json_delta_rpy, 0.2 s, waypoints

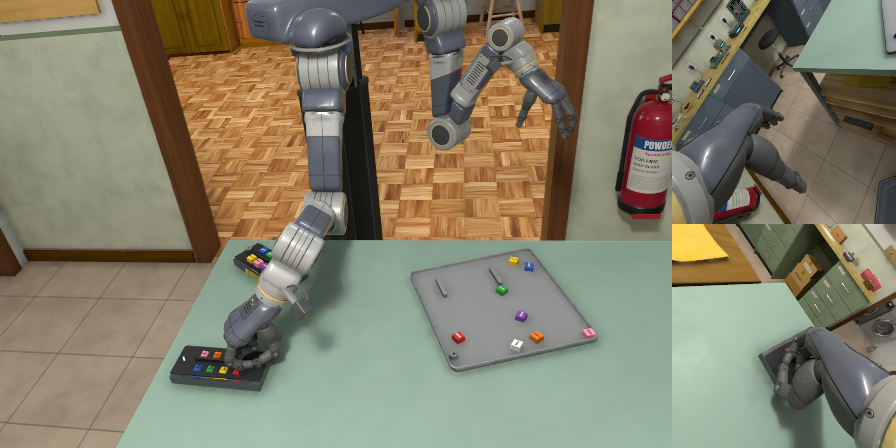R 287 -662 24, 0 0 -100, -47 -88 0, 3, tips 18 34 106, 18 59 108, 7 45 63, -10 42 56, -22 42 51. L 371 200 138, 0 0 -100, -100 0 0, 96, tips 15 12 123, 21 -106 124, 4 -106 125, -13 -107 122, -28 -104 102. Base. Camera 940 -1014 775, -62 56 -55, 72 68 -12

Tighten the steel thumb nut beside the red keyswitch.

{"right": {"position": {"x": 0.2, "y": -0.2, "z": 1.9}, "rotation": {"roll": 0.1, "pitch": 0.1, "yaw": 1.0}, "grip": 0.00, "thumb": {"thumb_x": 1.0, "thumb_y": 5.0, "thumb_z": -2.0}, "index": {"index_x": 1.0, "index_y": -5.0, "index_z": -2.0}, "middle": {"middle_x": 0.0, "middle_y": -0.8, "middle_z": 0.5}, "ring": {"ring_x": -0.2, "ring_y": 0.3, "ring_z": -0.3}, "little": {"little_x": 0.4, "little_y": 0.0, "little_z": -0.1}}, "left": {"position": {"x": 0.2, "y": 0.0, "z": -0.1}}}
